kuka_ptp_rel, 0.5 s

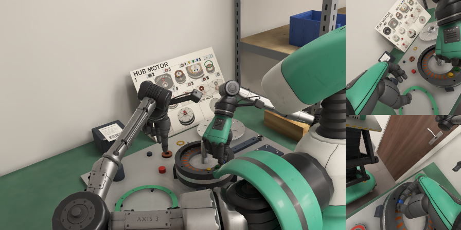R joints 62 27 -46 100 93 -97 -53, 418 -26 101, -1 -1 -100, -44 90 0, 2, tips 16 35 124, 16 58 125, 6 45 63, -10 43 56, -22 42 51. L joints 92 61 -64 123 77 -80 37, 469 146 215, -1 1 -100, -91 41 1, 36, tips 15 -21 124, 24 -73 125, 6 -72 125, -10 -40 66, -21 -39 60. Torso joints 237. Base. Camera -269 554 742, 76 -46 -46, -56 -83 -9

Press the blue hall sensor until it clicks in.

R: PTP_REL {A1 0.30, A2 -0.21, A3 0.05, A4 -0.17, A5 0.10, A6 -0.16, A7 0.17}
R: GRIP(3.8)
R: SET_thumb({thumb_x -0.1, thumb_y -8.9, thumb_z 2.1})
R: SET_index({index_x -1.0, index_y 7.2, index_z 2.0})
